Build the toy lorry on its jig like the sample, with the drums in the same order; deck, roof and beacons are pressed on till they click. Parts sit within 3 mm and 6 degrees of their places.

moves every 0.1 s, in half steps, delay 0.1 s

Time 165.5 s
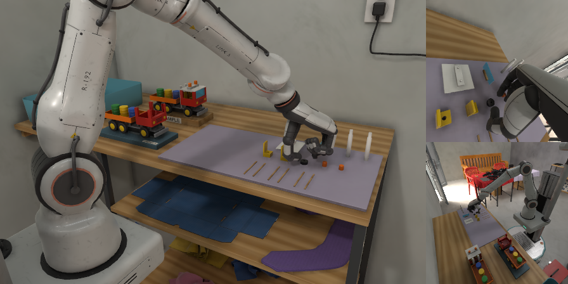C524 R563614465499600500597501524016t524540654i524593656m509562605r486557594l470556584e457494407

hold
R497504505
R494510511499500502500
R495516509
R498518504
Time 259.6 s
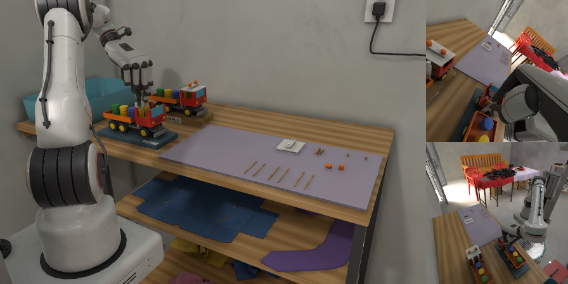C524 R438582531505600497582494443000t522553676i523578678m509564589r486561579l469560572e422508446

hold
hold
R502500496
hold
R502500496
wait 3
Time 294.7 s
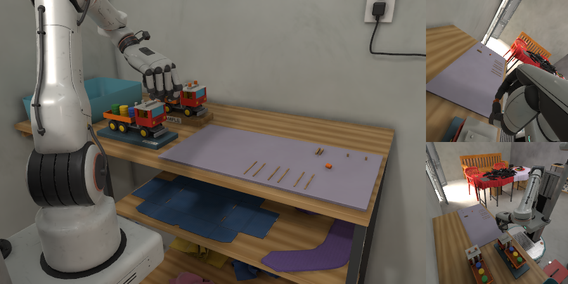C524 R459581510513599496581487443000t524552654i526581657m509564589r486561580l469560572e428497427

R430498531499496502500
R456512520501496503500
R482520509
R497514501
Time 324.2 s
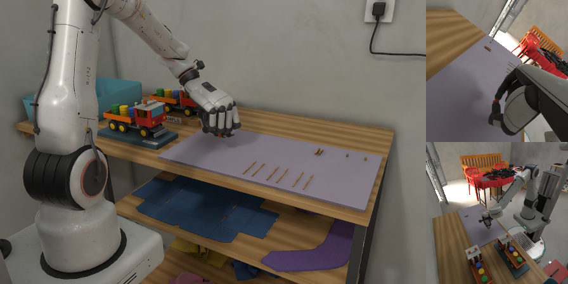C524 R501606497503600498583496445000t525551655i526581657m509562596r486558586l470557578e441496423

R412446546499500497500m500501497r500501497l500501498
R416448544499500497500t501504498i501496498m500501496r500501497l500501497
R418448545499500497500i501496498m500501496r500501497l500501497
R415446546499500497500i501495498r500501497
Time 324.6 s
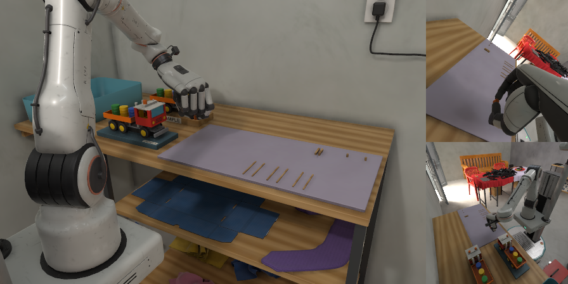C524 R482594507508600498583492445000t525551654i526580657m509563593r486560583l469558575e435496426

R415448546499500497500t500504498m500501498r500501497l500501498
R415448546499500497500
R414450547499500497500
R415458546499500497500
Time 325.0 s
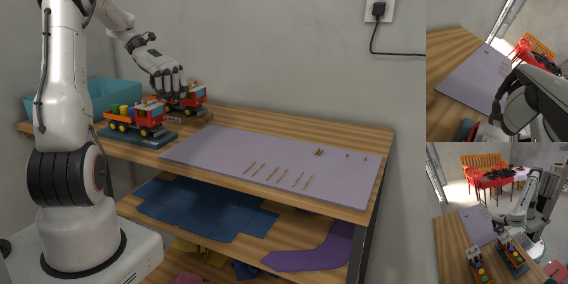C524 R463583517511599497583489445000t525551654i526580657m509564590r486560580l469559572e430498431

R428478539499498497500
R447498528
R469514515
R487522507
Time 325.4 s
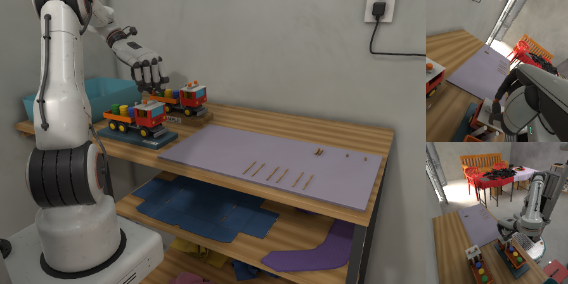C524 R449579525514599496583486445000t525551654i526580657m509564590r486560580l469559572e424503439

R498518499
hold
R501498498
hold
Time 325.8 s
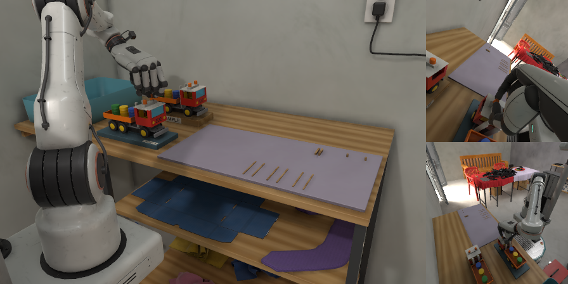C524 R448583526513599496583487445000t525551654i526580657m509564590r486560580l469559572e423504441

hold
R502502496497500501500
R502504496495500502500
R501506498495500502500
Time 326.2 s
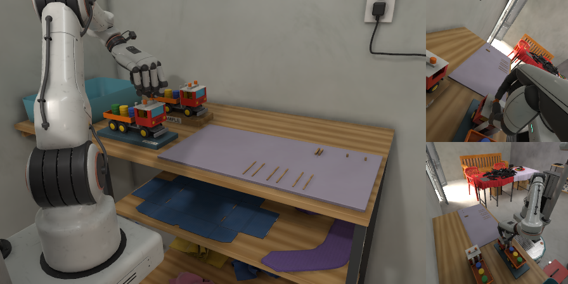C524 R448583526513599495583487446000t525551654i526580657m509564590r486560580l469559572e424504441

R501504498
R501504498
R502504496
R501506498
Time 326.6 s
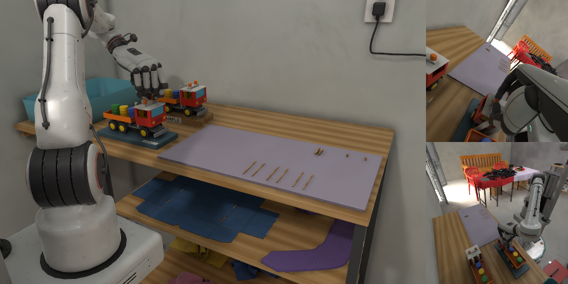C524 R448584526512599493583486446000t524551654i526580657m509564590r486560580l469559572e424505443

R501504498
hold
hold
R501502498
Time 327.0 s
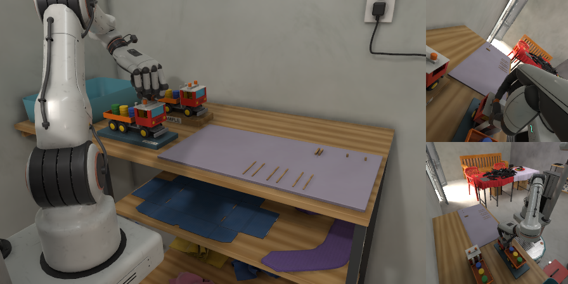C524 R448585526512599493583486446000t524551654i526580657m509564590r486560580l469559572e424506443

hold
hold
R500500496t500503499i500496498m500500499
Rt500501500i500499500
Rt500499500i500501500m500500501
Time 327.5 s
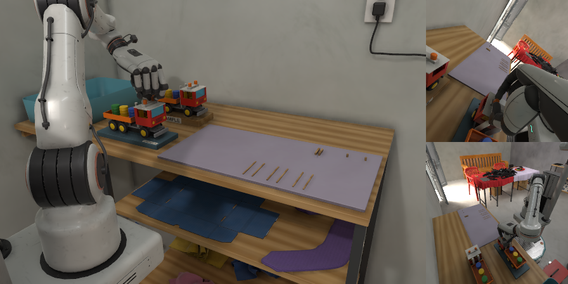C524 R448585526512599493583486446000t524551654i526580657m509564590r486560580l469559572e424505443

R501500498t500499500m500500501
Rt500498500i500502500
R502498496502502501500t500497500i500502500
R500490496503506506500t500494500i499507499m500499502r500499502l500499502
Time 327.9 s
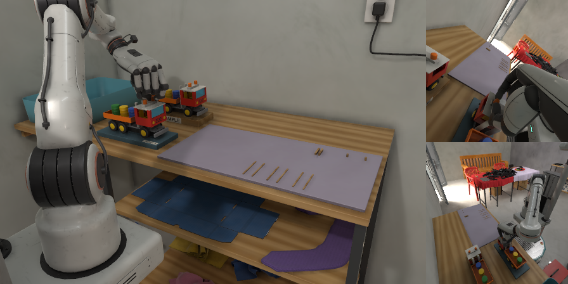C524 R448585526512599493583486446003t524549654i526582657m509564590r486560580l469559572e424506443

R500482496507510513500i499506500m500499507r500496504l500500504
R502480496509512518500t500498501m500500508r500498508l501497507
R503482495508510515500i500501500m500500509r500499506l501499504
R500488496504506509500m500499507r500500504l501498507
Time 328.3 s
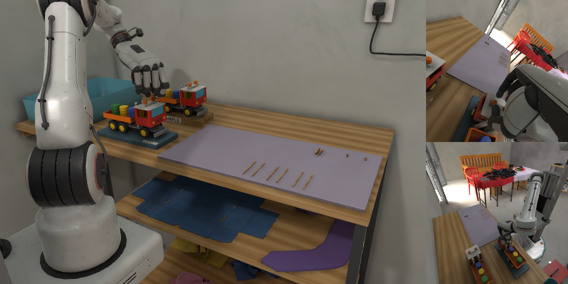C524 R448582526502600498579497439010t524545654i525589657m509563597r486557586l469557578e426504441

Rm500498506r500500503
Rr500500503l501498504
Rt500503500i500497500m499500502r500500505l501499502
R502498496t500505500i500495500
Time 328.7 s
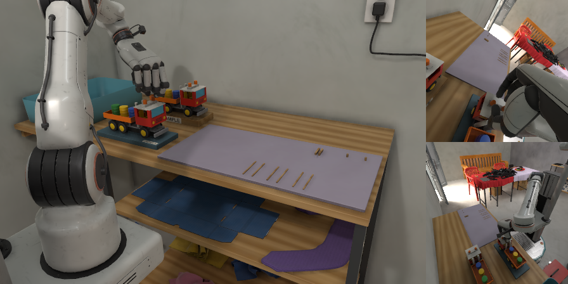C524 R447582526500600499578500438008t524545655i525589656m509561604r486557590l469555583e427504440

hold
Rt500503500i500495500m500500501
Rt500502500i500495500
Rt500502500i501495500
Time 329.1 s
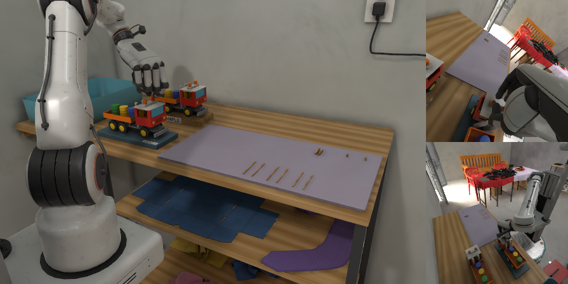C524 R448581525500600499578499438001t524550655i525584657m509561605r486557593l470555584e427504440

Rt500503500i501494500
Rt500504500i501494500
Rt500504500i500494500
Rt500504500
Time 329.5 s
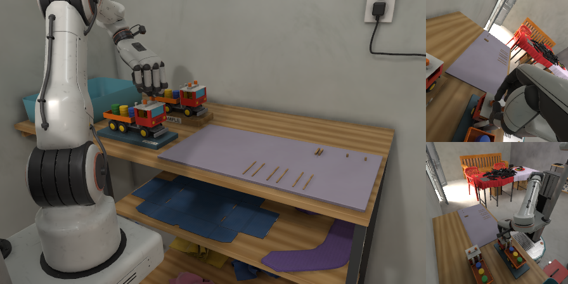C524 R448581525500600499578499438000t524554655i526577657m509561605r486557593l470555584e427504440

Rt500504500i500499500
R499506497t500504499i500500499
R499512497t501502498i501495497m500501499r500500499
R499514497m500500497r500500498l500501498
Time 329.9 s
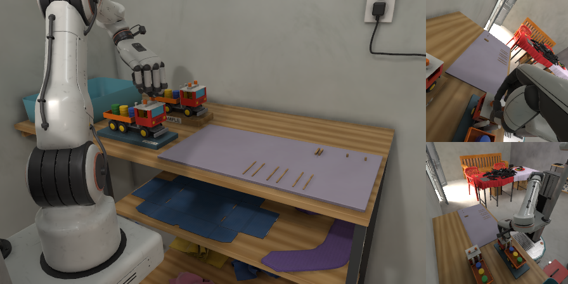C524 R448582525500600499578500438000t524558654i526576657m509561605r486557593l470555584e427504440

R499516497m500500496r500500497l500501497
R499518497499500502500m500500497r500501497
R498520499t500502500m500500498l501500498
Rm500500498r500500498
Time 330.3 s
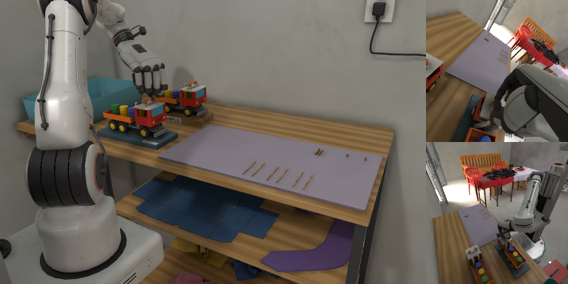C524 R448583525500600500578500438000t525557653i527574655m509562601r486558590l469556581e427503440

hold
hold
R496514498
R496508498
R496502498
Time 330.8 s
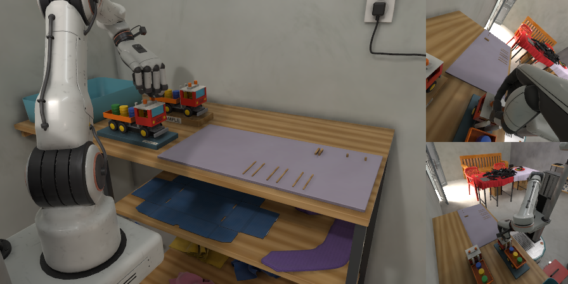C524 R448583525500600500578500438000t525557653i527574655m509562600r486557589l470556580e427503440

R498496499
R499486497
R500474496t500502500i500497500
R500452496t500494506i498507507m500500501r499500501l500500501
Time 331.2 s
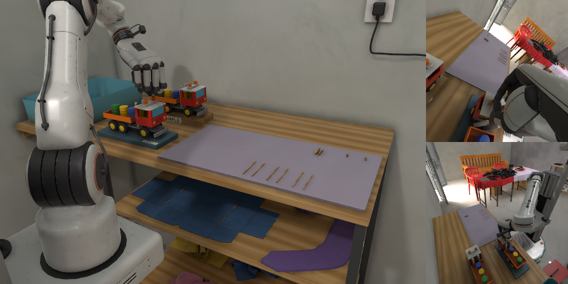C524 R447581525499600499578500438000t524556654i527574656m509562600r486557589l470556580e427504440

R495436493t496474518i496525517m500500503r499500503l500500503
R480434483t497462520i494543519m500499505
R462442469t500462515i497535512m500500503r500500503l500500503
R445458455t500478506i499523505m500501503r500500503
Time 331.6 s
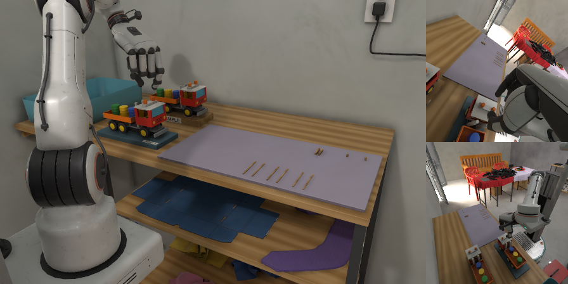C524 R444568523499600499578500438037t521526673i521608676m509561603r486557592l470556583e426502438

R431474446
R424486442t499497500r500500501
R421490440i500501500
R426494443
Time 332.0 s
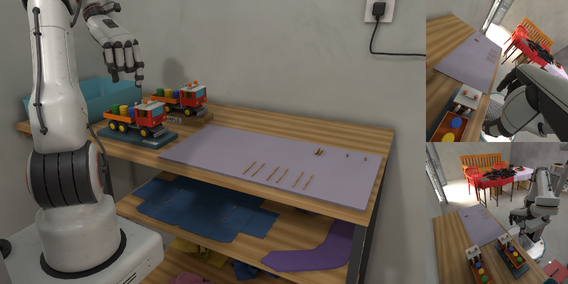C524 R429562512500600500578500438059t522511677i521622678m509562605r486557594l469556585e423497429

R437494449
R454496462499500502500
R470498475
R487500486
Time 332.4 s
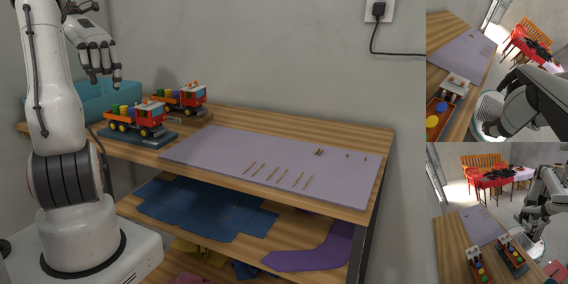C524 R417561503500600500579500438060t522511677i521622678m509562605r486557594l469556585e421495421

hold
R501500498
hold
hold
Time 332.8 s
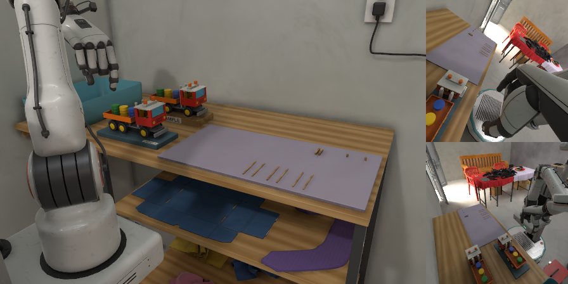C524 R416561502499600499578500438060t522511677i521622678m509562605r486557594l469556585e420495421

hold
hold
hold
hold
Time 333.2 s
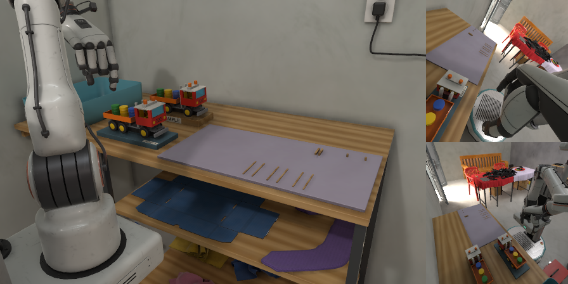C524 R416561502499600499578500438060t522511677i521622678m509562605r486557594l469556585e420495421

hold
hold
hold
hold
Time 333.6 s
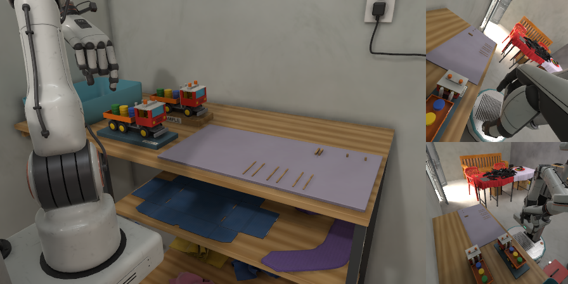C524 R416561502499600499578500438060t522511677i521622678m509562605r486557594l469556585e420495421

done
